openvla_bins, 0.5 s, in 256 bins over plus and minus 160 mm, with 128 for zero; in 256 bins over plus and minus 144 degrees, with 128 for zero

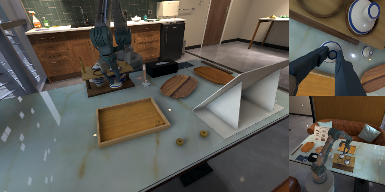R -153 -92 748, 11 64 76, 86 -45 25, 24. Base. Camera 1187, -3 -83 -56

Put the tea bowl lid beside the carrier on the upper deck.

119 45 98 128 128 128 0 128 128 128
